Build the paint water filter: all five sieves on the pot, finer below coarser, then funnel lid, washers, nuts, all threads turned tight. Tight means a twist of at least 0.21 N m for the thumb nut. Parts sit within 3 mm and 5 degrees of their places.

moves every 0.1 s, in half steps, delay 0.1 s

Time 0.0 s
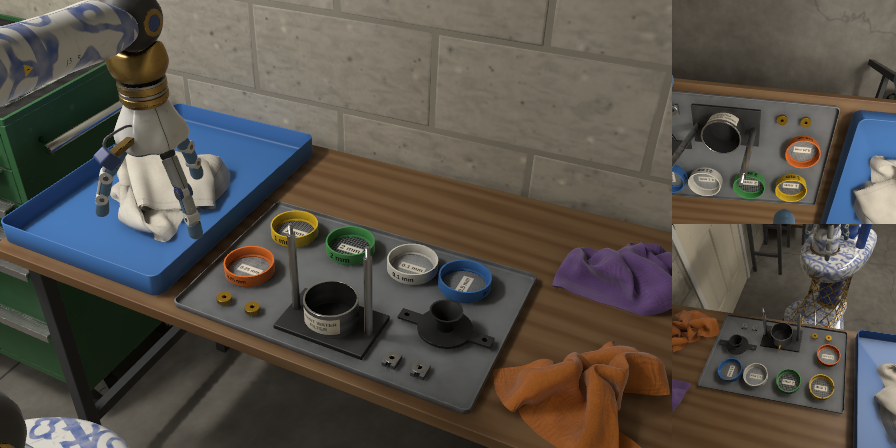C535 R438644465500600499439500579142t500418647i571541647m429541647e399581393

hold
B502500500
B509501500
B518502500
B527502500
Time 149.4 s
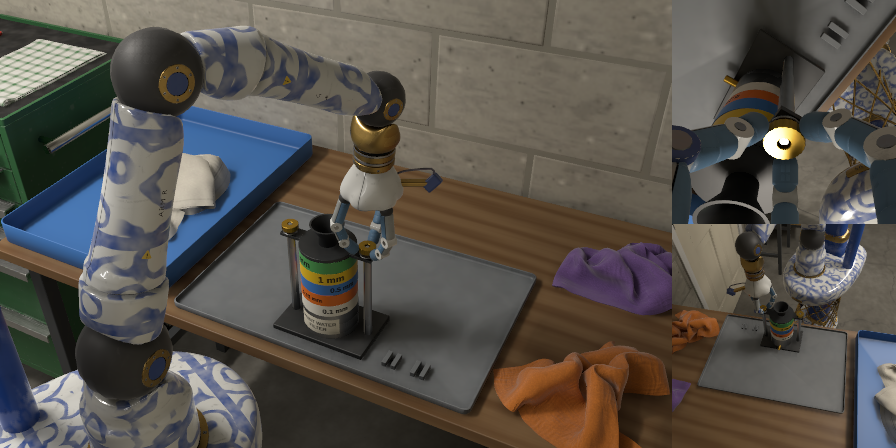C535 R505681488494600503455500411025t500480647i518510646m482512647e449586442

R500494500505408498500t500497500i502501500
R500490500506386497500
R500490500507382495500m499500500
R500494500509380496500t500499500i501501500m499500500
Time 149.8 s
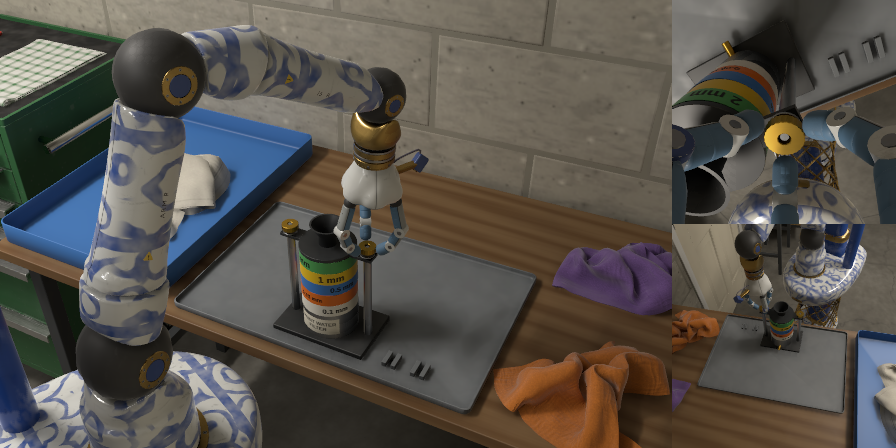C535 R505680488494600502519503402030t500477647i520511646m480512647e449586441

R500498500508380498500i501501500
R500500500506380497500m499500500
R500500500506378497500i501500500
R501502498506378497500
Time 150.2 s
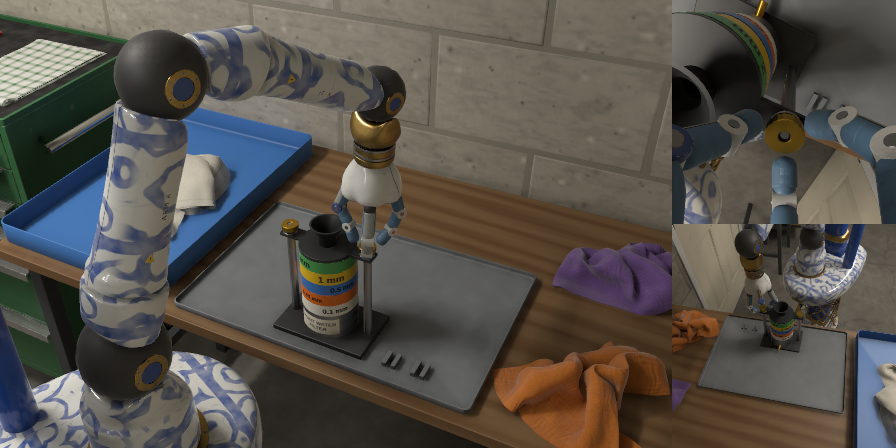C535 R505679488494600503588507453032t500476647i520512647m479512647e450586439

R501506498508380498500
R500510500509378496500
R500510500509378496500t500503500i498499500m503498500
R500506500506378497500t500505500i496498500m505497500
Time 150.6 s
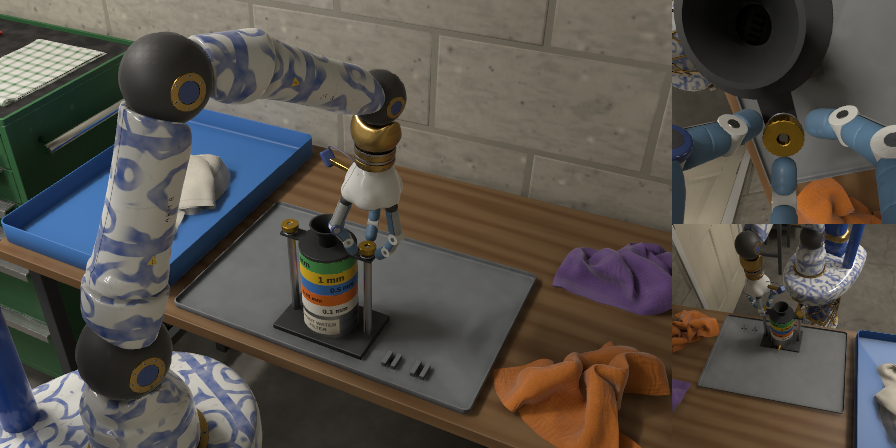C535 R505681488494600503592504540032t500476647i521512647m479512647e452586438

R500500500506388497500t500505500i496498500
R500498500504430497500t500505500i496498500m505497500
R500500500501484498500t500502499i498499499m503499499
R500500500497546501500t500504498i494496497m507496496
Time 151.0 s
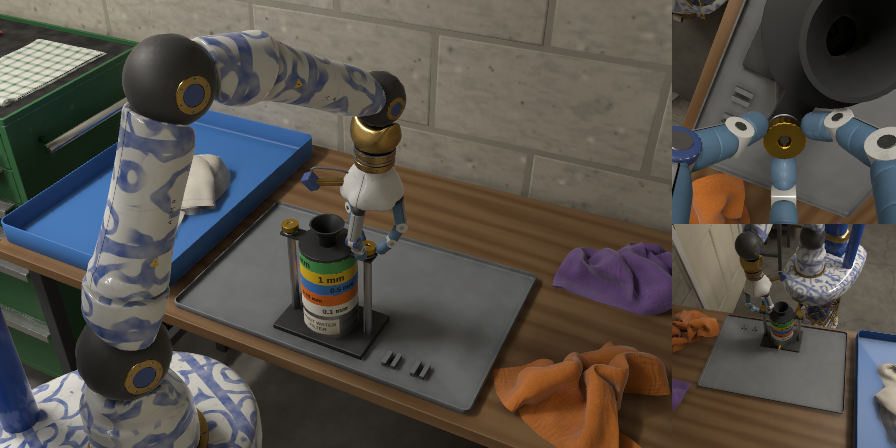C535 R505681488494600503550501587025t500480647i518511647m483510648e453586437

R500500500494592503500t500508496i490493495m511494494
R499500502493616505500t500509496i489493494m511493494
R499500502494622503500
R500498500494622503500i490495495
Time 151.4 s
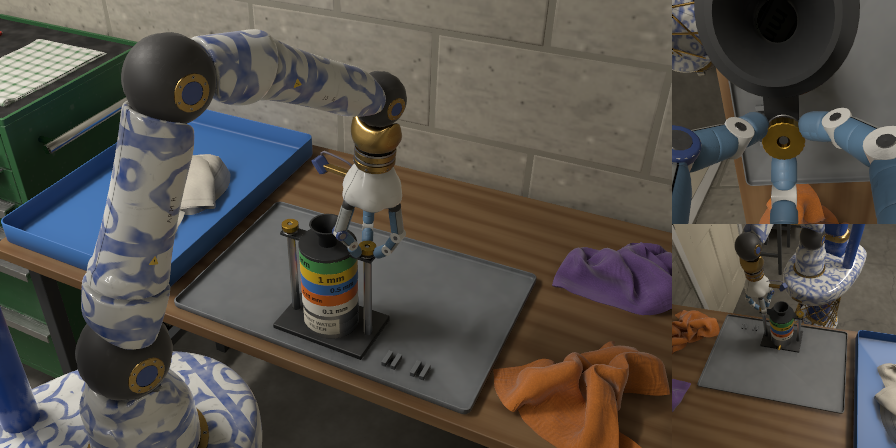C535 R505681488493600502593505537023t500480647i517509646m484509647e452586438

R500498500494620503500
R500498500493620505500
R500498500493620505500
R500500500492620502500
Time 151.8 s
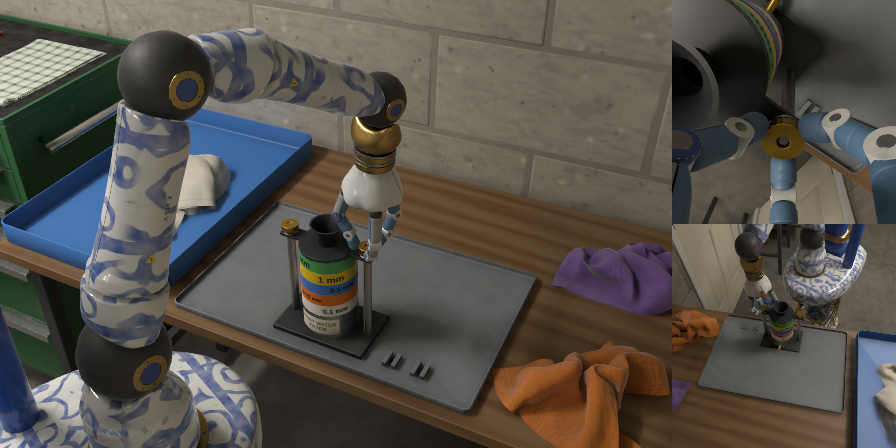C535 R505681488493600503587507451023t500480647i517509646m483509647e451586439

R499498502492622502500
R499498502494620503500
R500500500494620503500
R500498500493620505500
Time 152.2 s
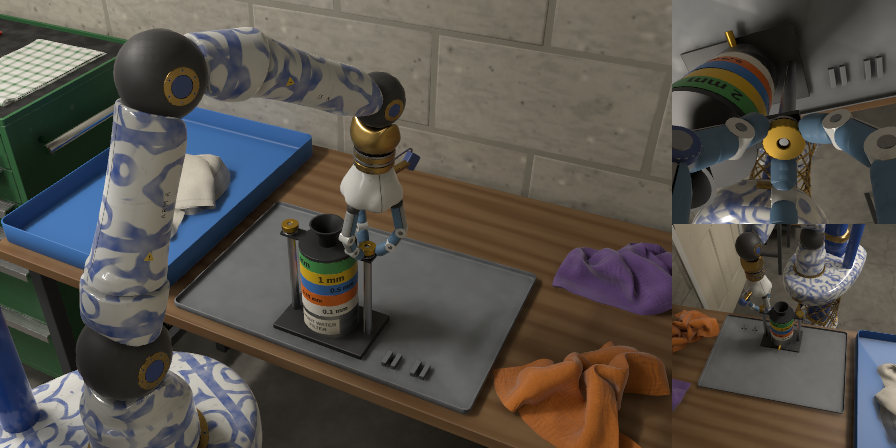C535 R505682488494600503517504401023t500481646i517510646m483510647e450586441

R500498500493612505500t500506497i493496497m509495495
R500498500496572503500t500502499i498499499m503498499
R500498500498516499500t500499500i501500500m499500500
R500496500503454499500t500498500i501500500m499500500
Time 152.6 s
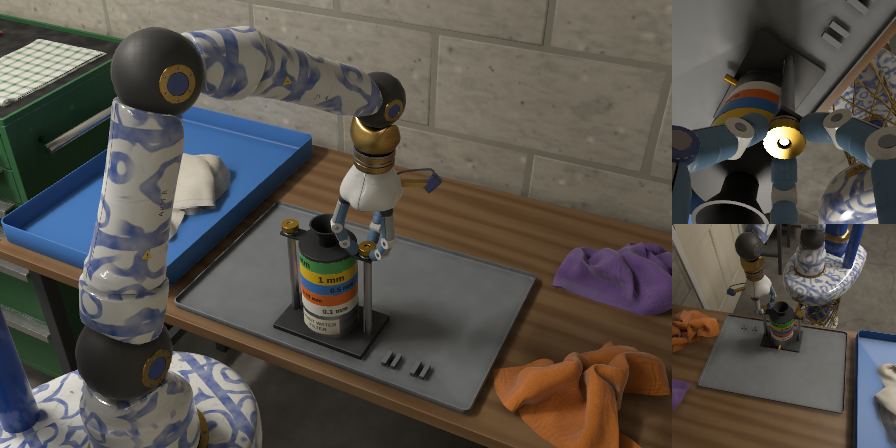C535 R505681488494600503455500411024t500480646i517510646m483510647e449586442

R500492500505408498500t500498500i501501500m498501500
R500490500506386497500t500497500i502501500m498501500
R500490500507380495500m498501500
R501494498509378496500m498501500
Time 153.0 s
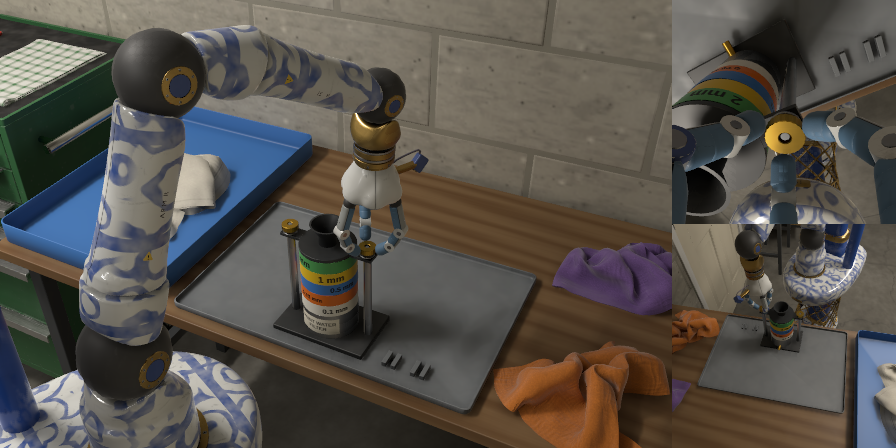C535 R505680488494600502519504402029t500477646i519512646m480511647e449586441

R501498498508380498500m498501499
R500500500506380497500
R500500500507380495500t500499500i501500500
R500502500507380495500
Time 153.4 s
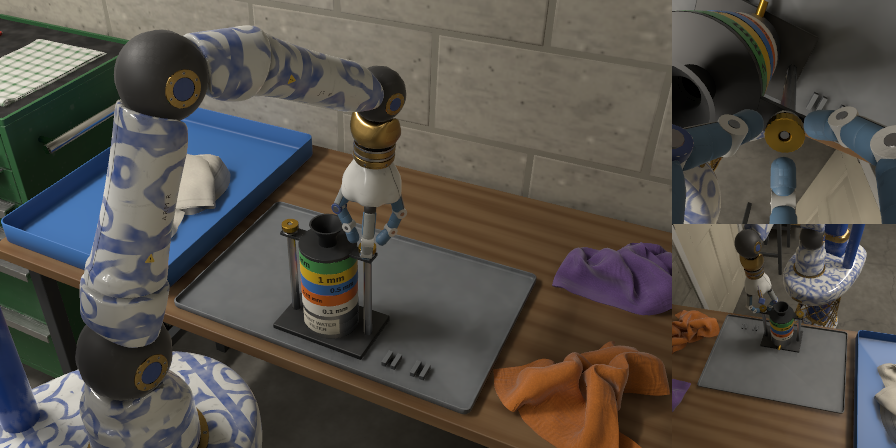C535 R505679488494600502588507453032t500476646i520512646m479512646e450586439

R500508500506378497500
R500510500506380497500
R500508500508380498500t500502500i499499500m502499500
R500504500508382498500t500505500i497498500m504498500
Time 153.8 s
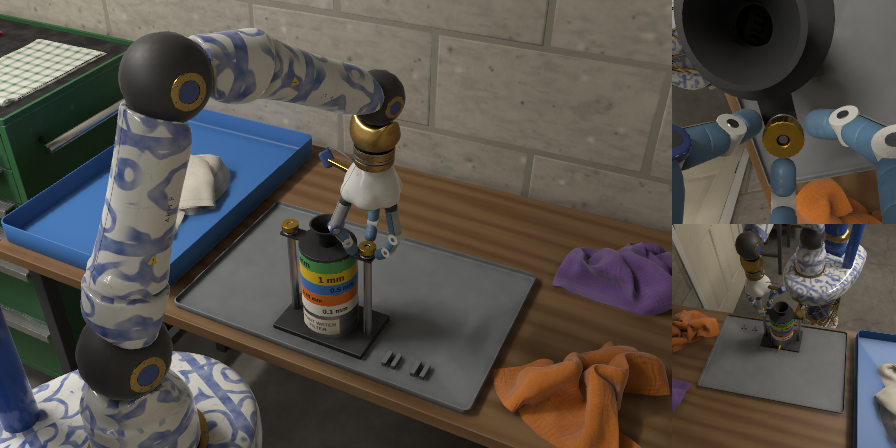C535 R505681488494600503592504540033t500475646i521512646m478512646e452586438

R500502500506390497500
R500500500504430497500t500505500i496498500m504498500
R500500500501480498500t500499500i496498500m504498500
R500500500497544501500t500501500i499500500m502500500
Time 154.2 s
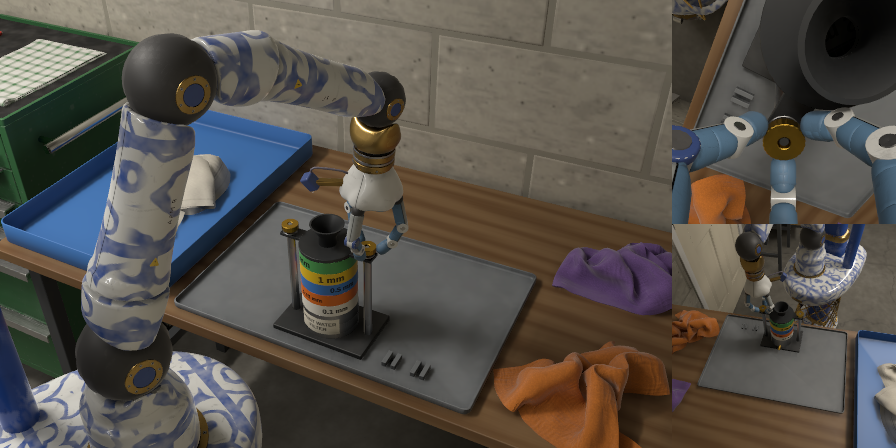C535 R505681488494600503550501587026t500480647i518510646m481510647e453586437

R500500500494594503500t500505498i496498498m505498498
R500500500493614505500t500509496i491495495m509495495
R500500500494622503500t500509496i490494495m510493494
R500498500494620503500
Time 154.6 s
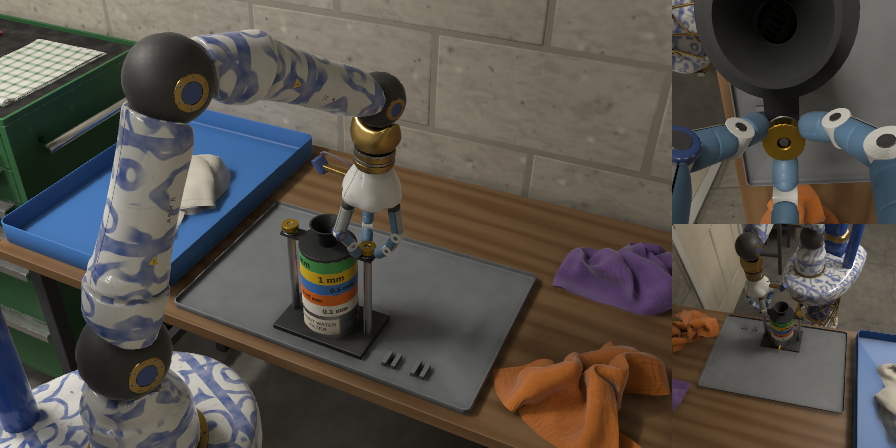C535 R505682488493600502593505537023t500481646i517509646m484511646e452586438

R500498500494620503500i490496496
R500498500493620505500
R500498500493620505500
R500498500492622502500
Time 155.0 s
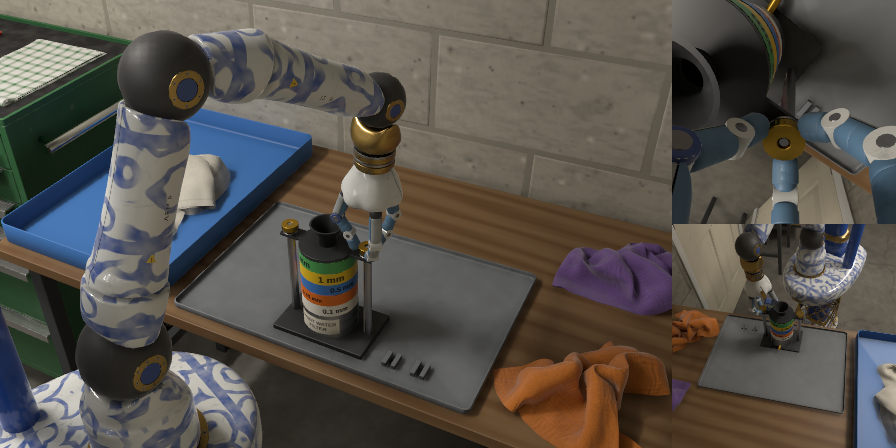C535 R505682488493600503587507452022t500481646i517509646m484511646e451586439

R500498500492622502500
R500498500493622505500e490500515
R500498500493622505500
R500498500492618502500
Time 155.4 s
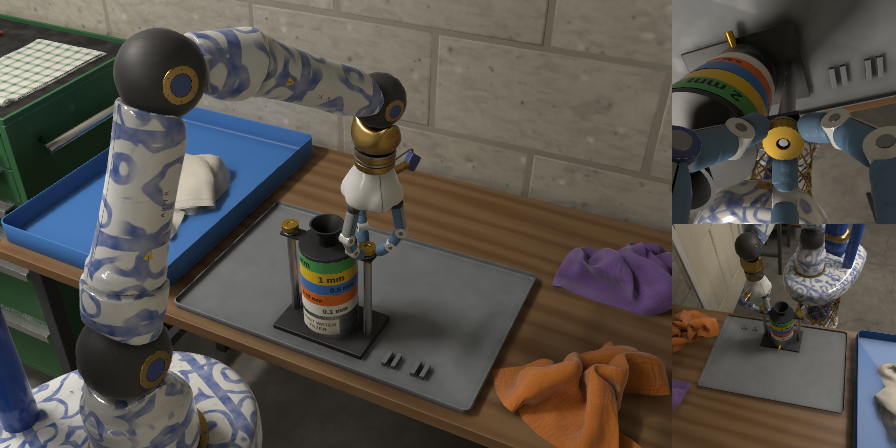C535 R505682488493600503517504401022t500481646i517509646m484511646e449586441

R500498500492612502500
R500498500496572503500
hold
Rt500506498i493497497m508493496
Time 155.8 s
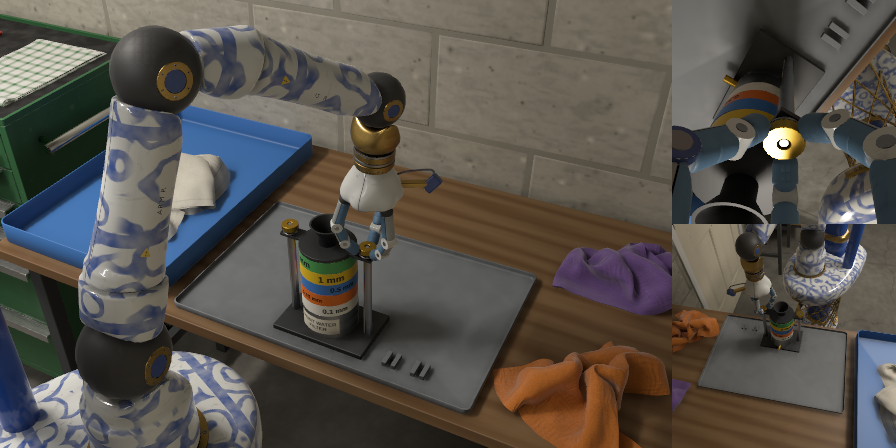C535 R505682488494600503454500411022t500481646i516509646m483511646e448586443

Rt500505498i494498498m506494497
hold
hold
hold
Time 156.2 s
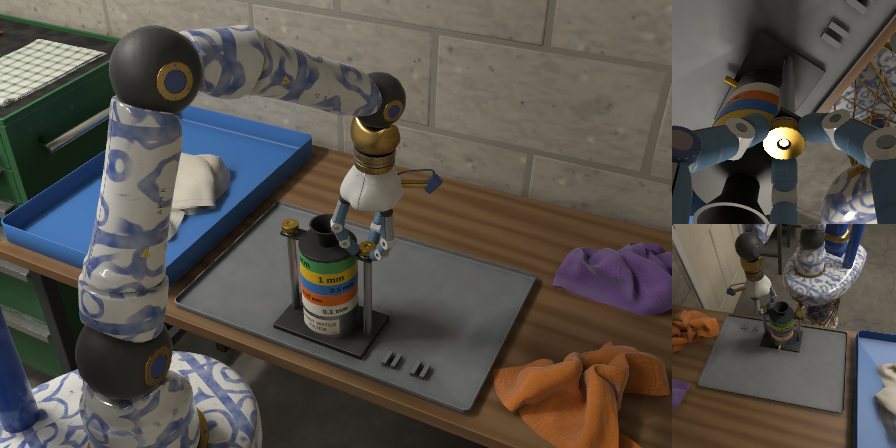C535 R505682488494600503454500411023t500481646i517510646m483510647e448586443

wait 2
Rt500503499i497498499m504497498
R498498499500498500500t500499500i499500500m501500500
Ri501501500m499500500
R500498500500492500500t500499500i501501500m498501500
R500496500503454499500t500498500i502501500m498501500
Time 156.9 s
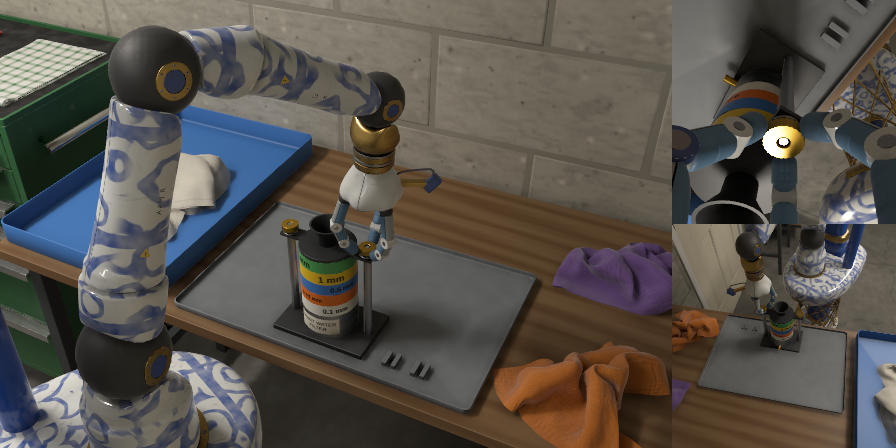C535 R505681488494600503455500411026t500479647i518511646m482511647e448586443

R500492500505410498500i502501500m498502500
R500490500506386497500m498501500
R500490500507380495500t500499500
R500494500509378496500t500499500
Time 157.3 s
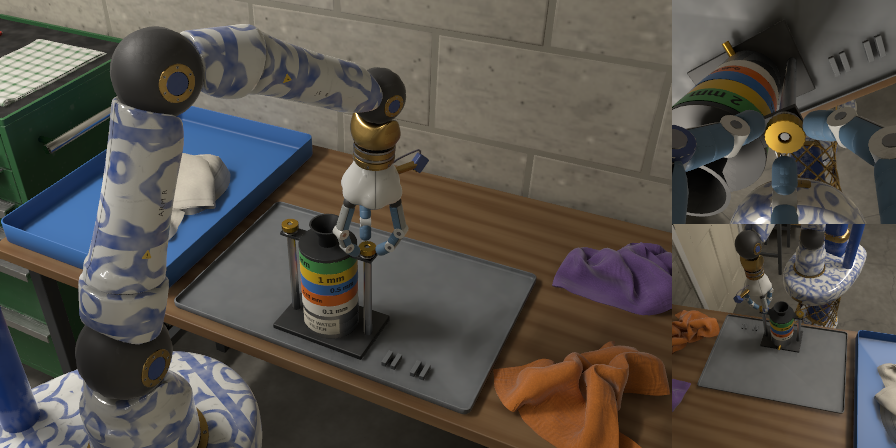C535 R505680488494600502520504402030t500477647i520512646m480512647e449586442

R501498498508380498500t500499500i501500500
R501500498506380497500t500499500
R500500500507380495500t500499500
R500502500507380495500
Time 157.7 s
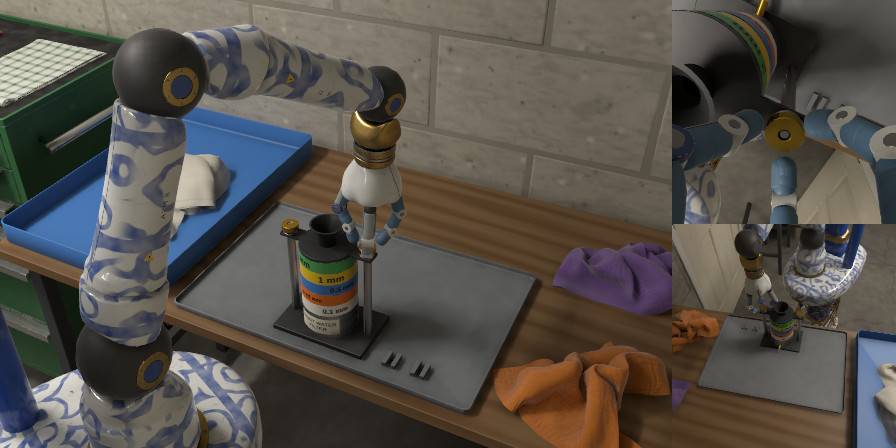C535 R505679488494600502588507454032t500476647i520512646m479512647e450586440

R500506500506380497500
R500510500506380497500
R501510498508380498500t500503500i498499500m503498500
R501506498508378498500t500505500i496498500m505497500
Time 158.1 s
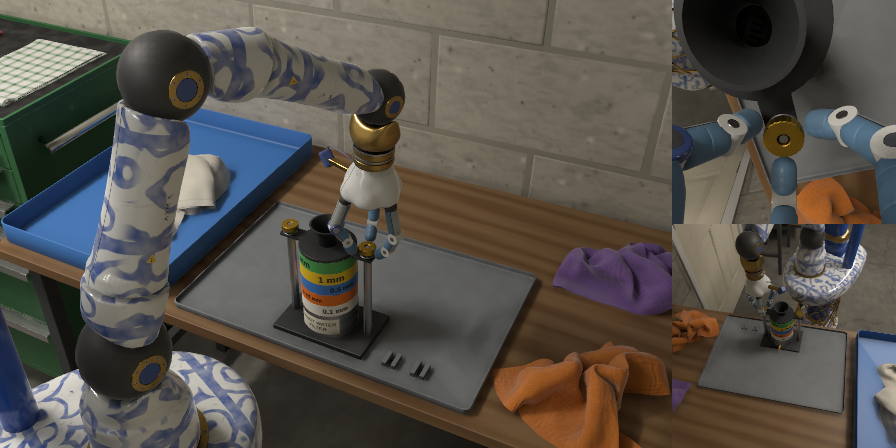C535 R505681488494600503592504540032t500476647i521512646m479512647e451586438

R500502500506388497500t500505500
R499498502504430497500t500505500i496498500m505497500
R500498500501482498500t500502499i497498499m504498498
R500500500497546501500t500505497i494496496m508496495
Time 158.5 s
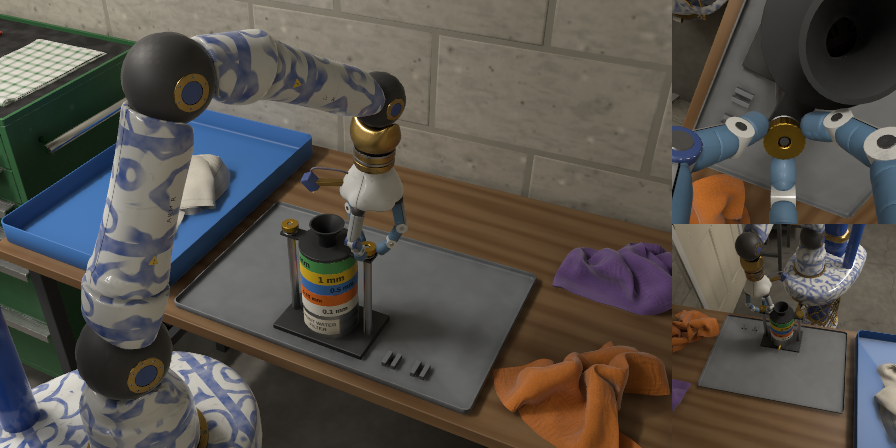C535 R505681488494600503550501587025t500480647i518511647m482510648e452586437

R500500500494594503500t500506497i493495496m509496495
R500498500493614505500t500506497i492496496
R500498500494620503500t500507497i491496496m509495496
R500498500494620503500t500508497i490496496m510494495
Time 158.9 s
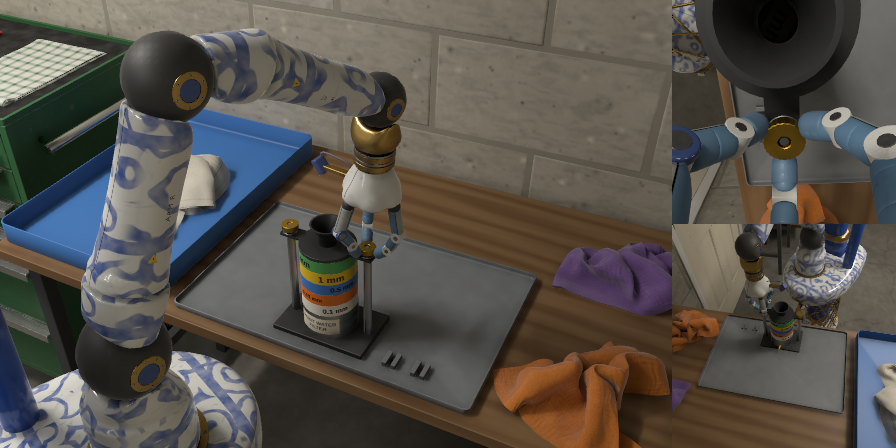C535 R505682488493600502593505537023t500480646i518509646m484510646e452586438

R500498500494620503500m510493495
R500498500494620503500
R500498500493620505500t500508496
R500498500493620505500
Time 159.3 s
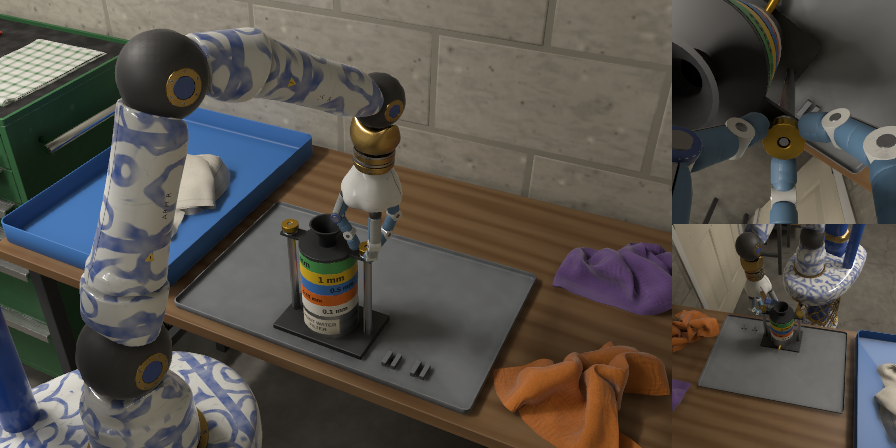C535 R505682488494600503587507451023t500481646i517509646m483510646e450586440

R500498500491620504500
R500498500492622502500
R500498500494620503500
R500498500493620505500
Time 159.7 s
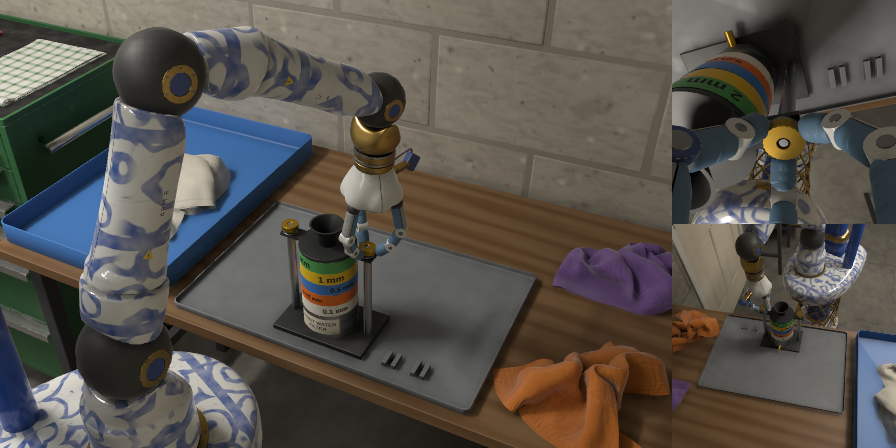C535 R505682488494600503516504401023t500481646i517510646m483509647e449586441

R500498500493612505500t500506498i493497497m509495496
R500498500495572502500t500502499i498499499m503498499
R498498499500518500500t500499500i501500500m499500500
R498496499503456499500t500498500i501500500m499500500
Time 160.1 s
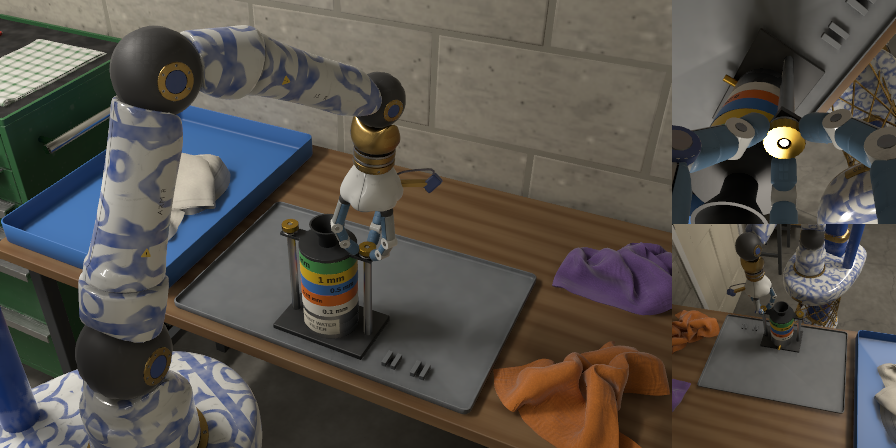C535 R505682488494600503455500411024t500480646i517510646m482510647e448586443

R500492500505408498500t500498500i501501500m498501500
R500490500506384497500t500498500i502501500m498502500
R500490500507378495500
R500494500507380495500m498501500
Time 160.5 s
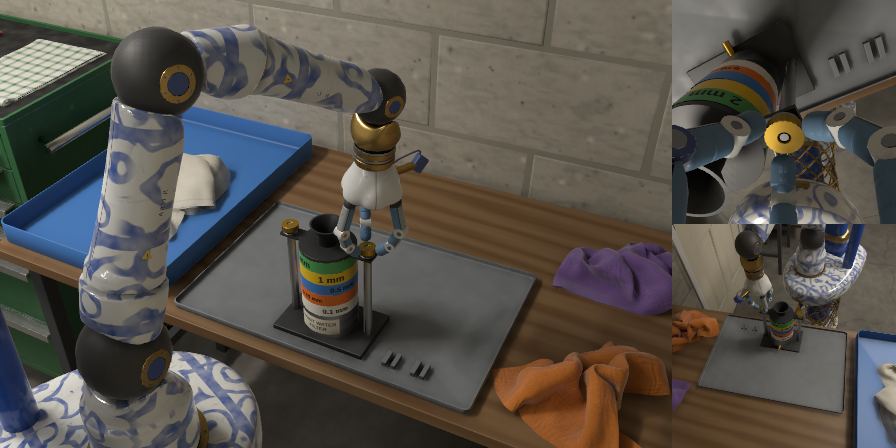C535 R505680488494600502520504402029t500478646i519511646m480511647e449586441

R500496500508380498500t500499500
R500500500508380498500t500499500i501501500
R500500500506380497500t500499500
R500504500507380495500t500499500
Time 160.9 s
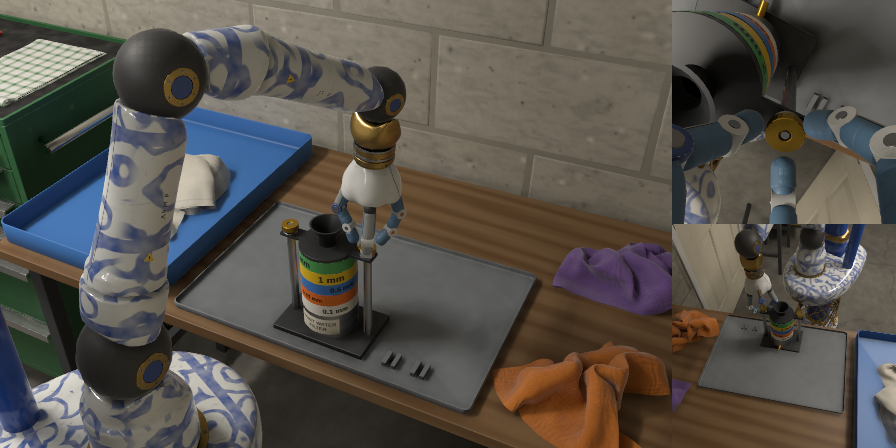C535 R505680488494600503588507454031t500476646i520512646m479512647e450586439

R500506500506380497500
R501508498506380497500
R500508500508380498500t500503500i499499500m504498499
R500506500508380498500t500505500i497498500m506497499
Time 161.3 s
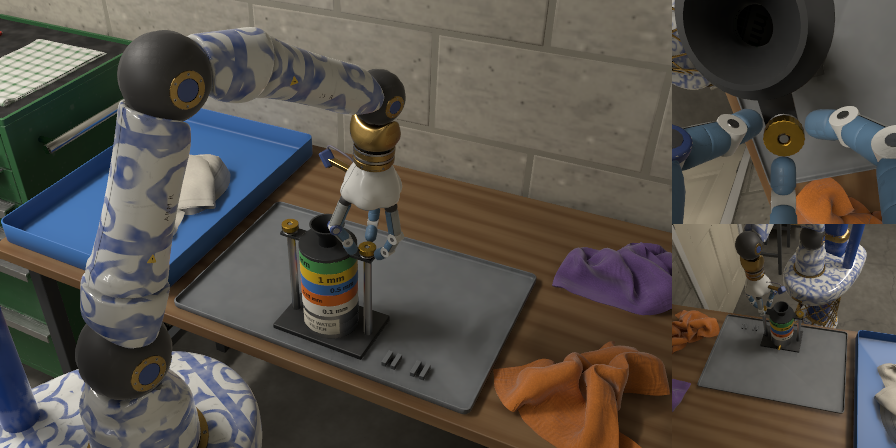C535 R505681488494600502592505539032t500476646i521512646m479512647e451586438

R501502498506388497500
R501500498504430497500t500505500i497498500m502499500
R500500500501484498500t500501500i500499500
R499500502497546501500t500503499i495497498m506498498
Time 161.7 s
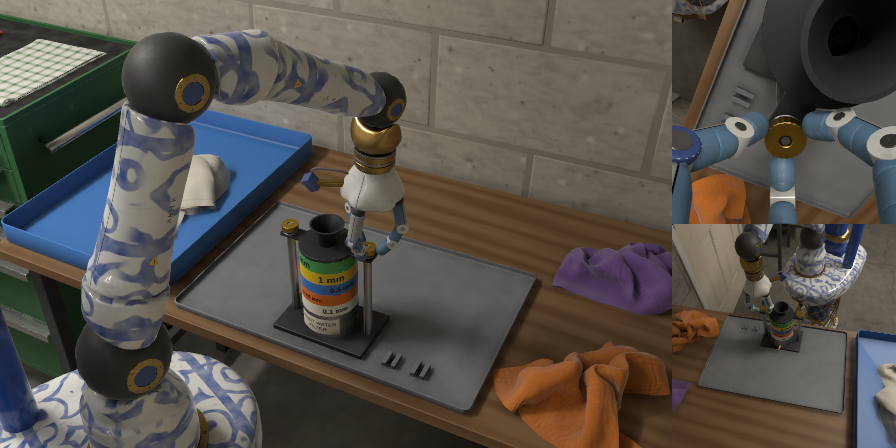C535 R505682488494600502550501586025t500480647i519511647m482509647e453586437

R499500502495592504500t500506497i491494496m511496495
R499500502494614503500t500509496i489494495m512494494
R500500500494618503500i490496495m511493494
R500498500494622503500m509492495
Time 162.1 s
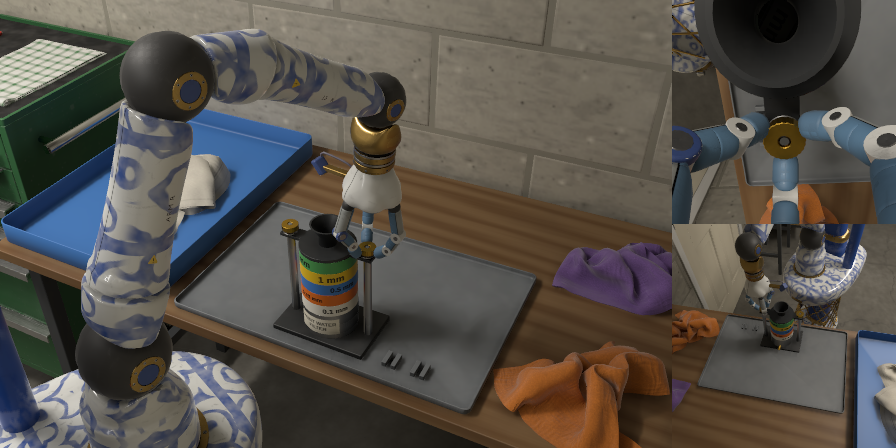C535 R505682488494600503593505537022t500481646i518509646m484510646e452586438

R500498500493622505500i490497496
R500498500493620505500
R500498500492620502500
R500498500492622502500
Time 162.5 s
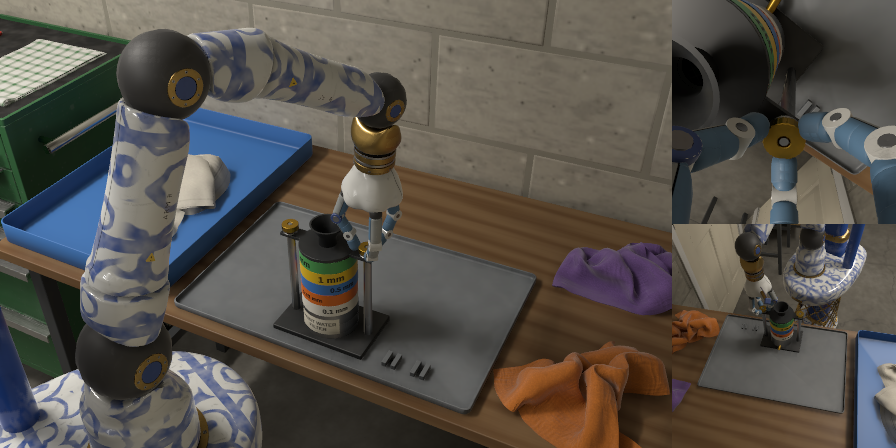C535 R505682488493600503587507451022t500481646i517509645m484510646e451586440

R500500500494620503500
R500500500493622505500
R500498500493618505500
R500498500493620505500
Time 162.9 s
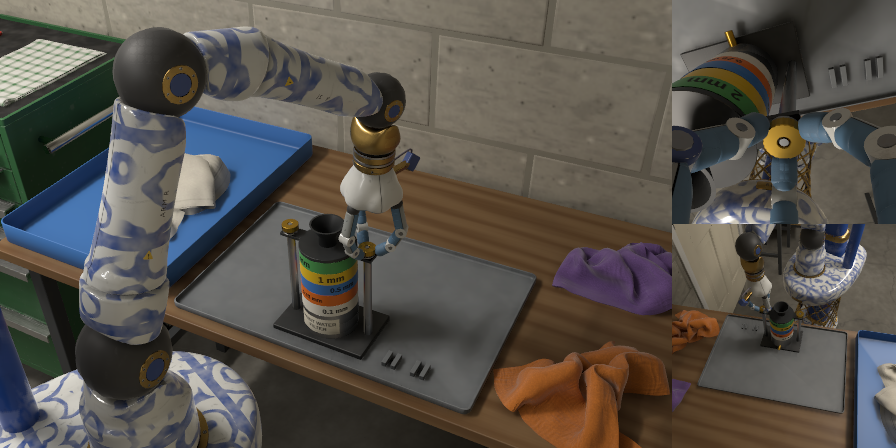C535 R505682488494600503517504401022t500481646i517509645m484510646e449586441

R500500500494612503500i491498496m510491494
R500500500495572502500t500505497i494500498m506492496
R500498500497528501500
Ri492501498m506491496
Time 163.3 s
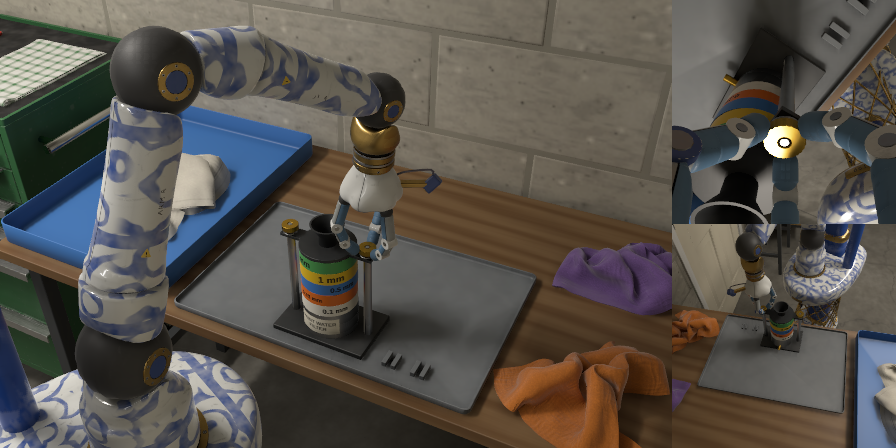C535 R505682488494600503454500411023t500481646i518509645m484510646e448586443

Rt500506497i491500497m507490495
Rt500505498i493500498m506493496
R500500500500498500500t500502499i498500499m502498499
Rt500499500i501500500m500501500
Rt500498500i501500500m499501500
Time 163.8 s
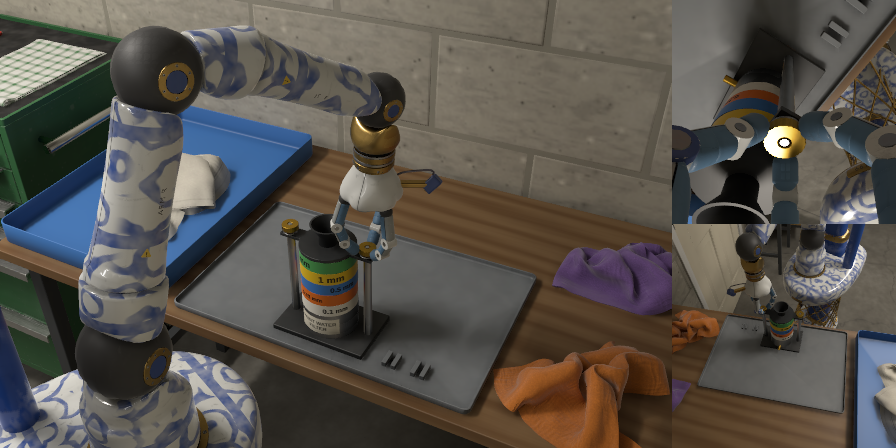C535 R505682488494600502455499411024t500480646i518509645m484511647e448586443

R500498500500494500500t500498500i502501500m498501500
R500498500503456499500t500498500m498500500
R500496500505416498500
R501492498506396497500m498500500
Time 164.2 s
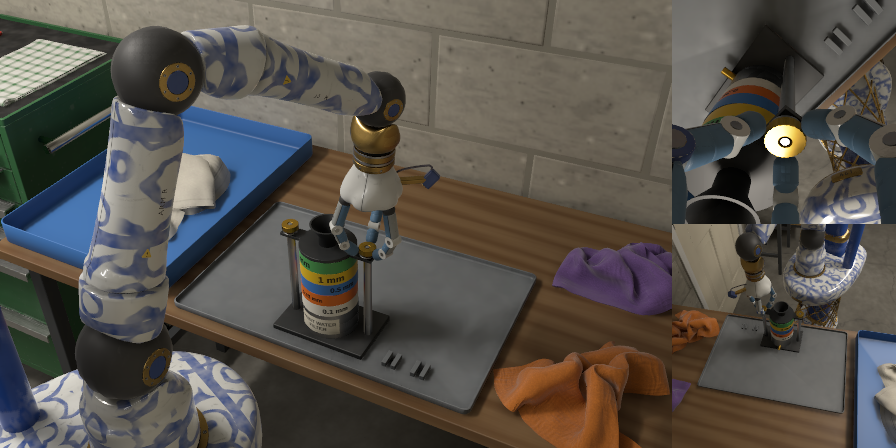C535 R505682488494600502475501403028t500478646i520510646m482512647e449586443

R501490498506392497500m498501500
R500492500508388498500t500499501i500501501
R500498500508390498500i501502501m498500500
R500500500507388495500m499500500
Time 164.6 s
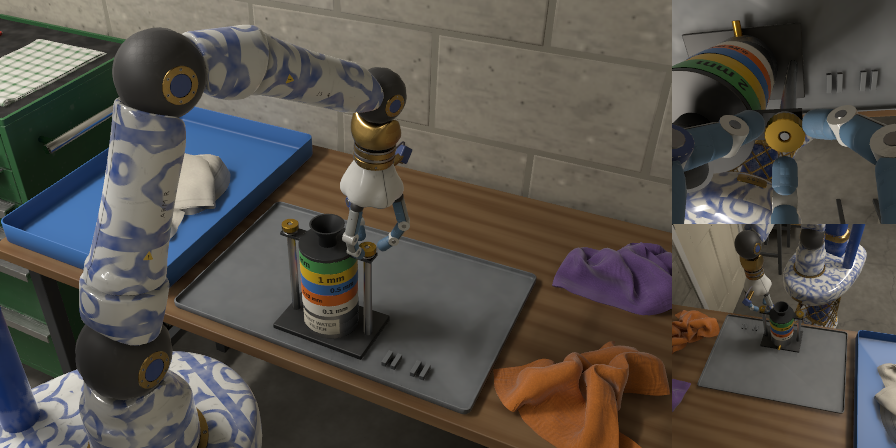C535 R505680488493600503552506415031t500477646i521511646m480513647e450586441

R500500500507390495500t500503500i498500500m503498500
R500506500506390497500t500506500i496498500m505497500
R500514500505398498500
R500512500503436499500t500506500i496498500m505497500
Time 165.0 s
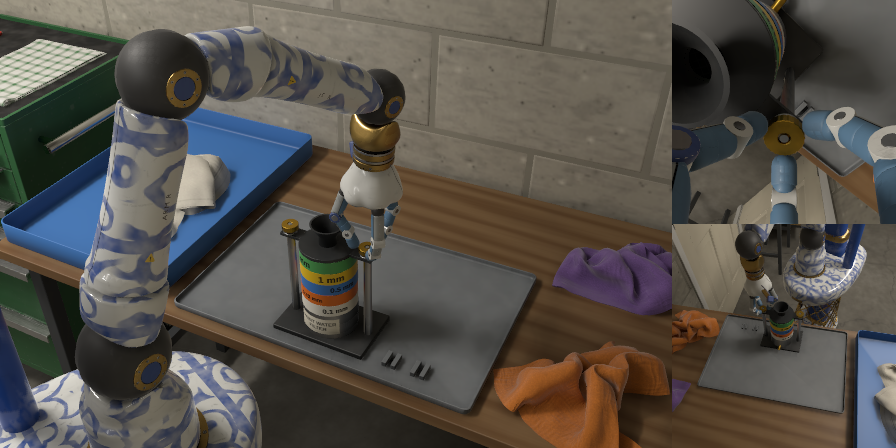C535 R505681488494600503598506480026t500480647i519511646m482511647e451586439

R501504498503478499500t500502499i499499500m503499499
Rt500507496i493496496m509495495
R500500500500506500500t500512493i486492492m515492491
R502500501497522501500t500516493i482490490m518490490
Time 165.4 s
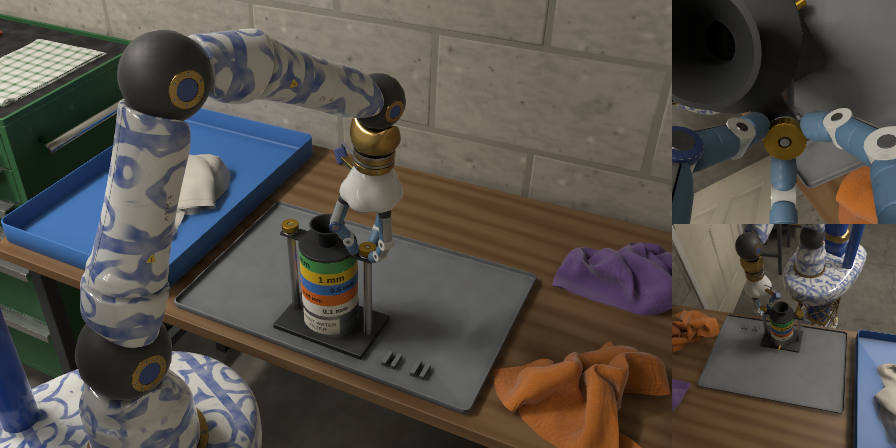C535 R505682488494600503600506498023t500481647i518510646m483510647e451586439

R500500500497538501500t500511495i488493494m512493494
R500500500497550501500i488494494
R502498501497554501500t500512495i485495493m513490493
R502498501496554503500t500510495i485497494m510491494
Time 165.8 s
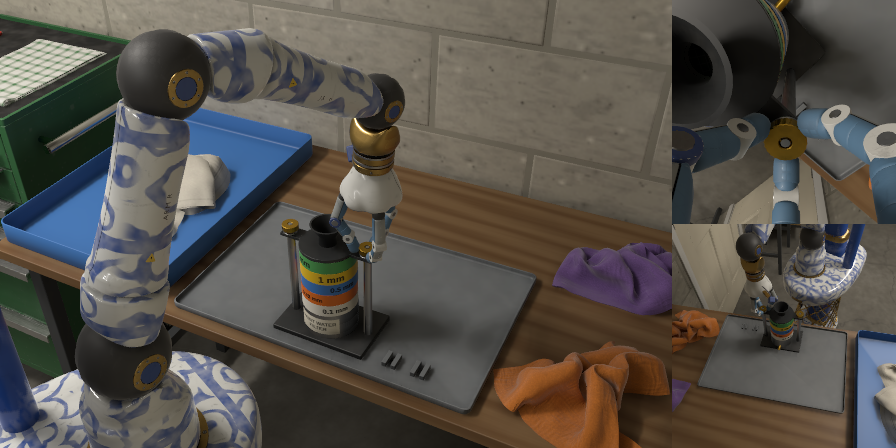C535 R505682488494600503595507470022t500482646i519507646m485511646e451586439

R502500501496552503500i486498494m510489494
R500500500497552501500t500512495i484498494m511487493
R500498500497554501500t500513494i483498493m512485492
R500498500497554501500t500515494i481497492m513483491
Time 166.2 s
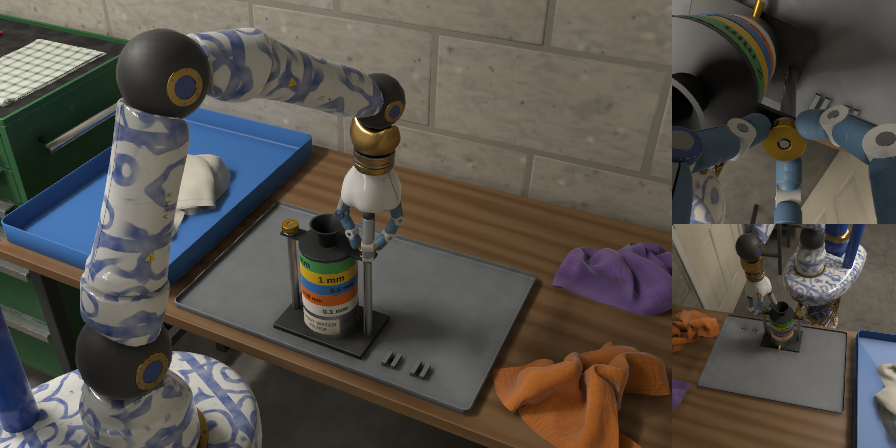C535 R505682488494600502577506437022t500482646i518507645m486513646e451586440

R500500500496554503500
R501500498496554503500i480498491m513482490
R503500499497554501500t500514493m512482490
R501500498497552501500
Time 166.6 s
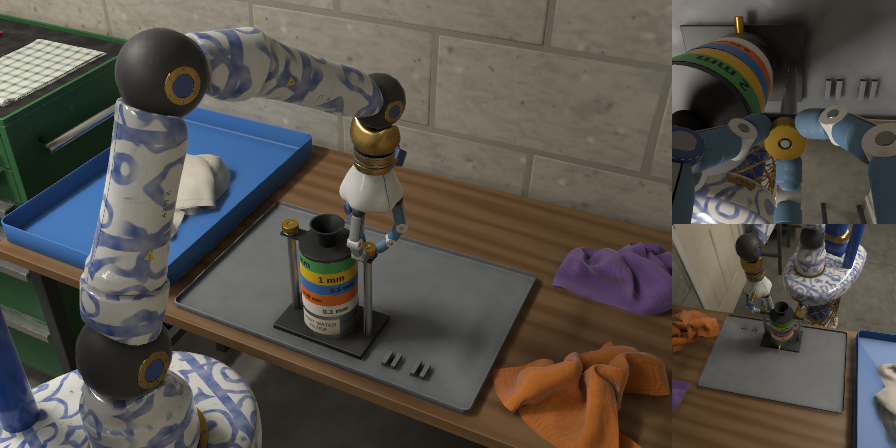C535 R505682488494600503547505412022t500482647i518506645m486513646e450586441

R498500499496550503500i480501492m512480490
R498498499497532501500i481503493m511478490
R498498499500514500500i480504493m510476490
hold
